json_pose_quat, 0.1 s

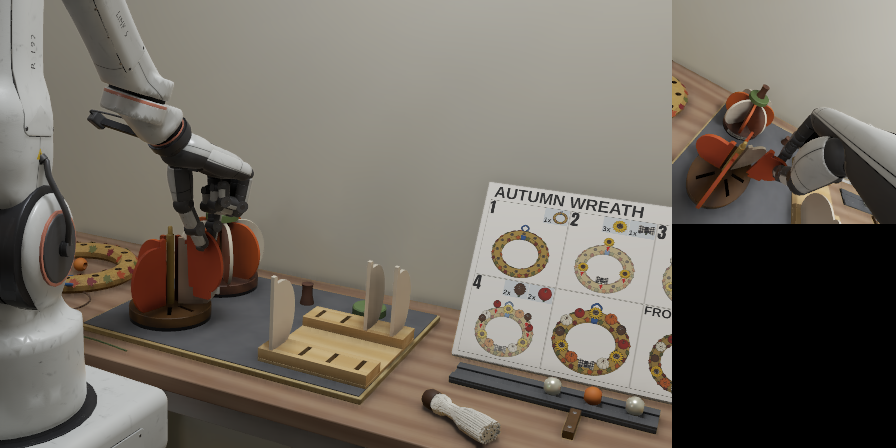R 571 123 971, 10 -1 -100, 98 -16 10, 0, tips 22 55 176, 24 77 178, 9 64 89, -14 60 80, -31 59 72. Base. Camera -471 -625 1365, 86 43 -27, 46 -89 5
{"arm": {"position": [0.571, 0.123, 0.971], "rotation": [0.037, 0.760, 0.647, 0.033], "gripper": 0.000, "thumb": [0.022, 0.055, 0.176], "index": [0.024, 0.077, 0.178], "middle": [0.009, 0.064, 0.089], "ring": [-0.014, 0.060, 0.080], "little": [-0.031, 0.059, 0.072]}, "base": [0.000, 0.000, 0.000]}

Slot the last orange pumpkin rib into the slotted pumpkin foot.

{"arm": {"position": [0.569, 0.141, 0.962], "rotation": [0.025, 0.788, 0.614, 0.024], "thumb": [0.025, 0.069, 0.172], "index": [0.026, 0.063, 0.173], "ring": [-0.014, 0.060, 0.079]}}
